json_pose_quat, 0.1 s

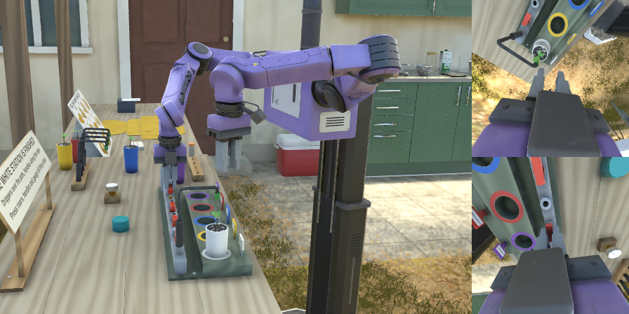R 522 33 100, 0 0 -100, 98 -20 0, 12. L 474 377 259, 0 0 -100, -96 -27 0, 26. Base. Camera 917 1480 626, -37 -89 -28, -92 38 2
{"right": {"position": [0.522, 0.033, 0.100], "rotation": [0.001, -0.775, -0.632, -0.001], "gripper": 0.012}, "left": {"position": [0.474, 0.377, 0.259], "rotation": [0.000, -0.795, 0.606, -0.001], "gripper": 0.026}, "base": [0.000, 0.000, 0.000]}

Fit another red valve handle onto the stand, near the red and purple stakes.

{"right": {"position": [0.523, 0.033, 0.097], "gripper": 0.000}}
